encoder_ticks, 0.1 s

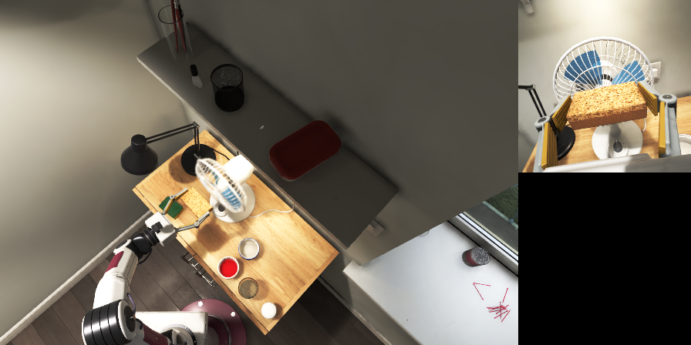R joints -20 8 137 76 -69 -35, 507 -90 324, 68 -72 -16, -72 -69 0, 109. Camera 120 -320 1489, 40 0 -92, 0 -100 0
1822,2137,3605,2909,1264,1652,109

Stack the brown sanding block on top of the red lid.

1843,2046,3543,2968,1292,1495,99
